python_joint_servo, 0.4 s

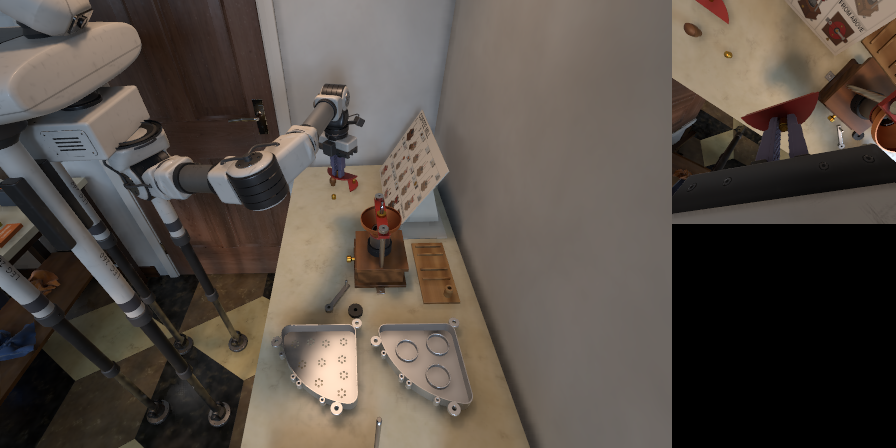R joints 33 102 -85 106 -77 92 21, 689 172 241, -1 0 -100, 79 -61 -1, 12. Torso joints 668. Base. Camera 720 -667 786, -4 74 -67, 100 1 -5
arm.servo_j([0.579, 1.778, -1.480, 1.846, -1.341, 1.598, 0.361])
arm.gripper.move(0.012)
torso.move(0.668)
base.move(0.000, 0.000, 0.000)

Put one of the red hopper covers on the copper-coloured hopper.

arm.servo_j([0.734, 1.849, -1.432, 1.762, -1.271, 1.658, 0.614])
arm.gripper.move(0.000)
